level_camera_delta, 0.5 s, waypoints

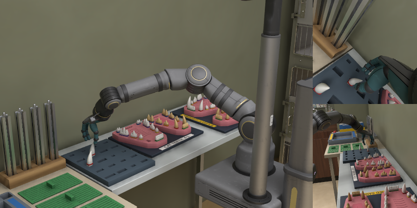R -241 719 1578, 0 100 0, -71 0 71, 36, tips 13 15 105, 18 63 106, 4 63 105. Base. Camera 1605, 0 34 94, 100 0 0

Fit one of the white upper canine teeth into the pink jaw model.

R500547500500500500483t500508500i500488500m500491500 B500500500
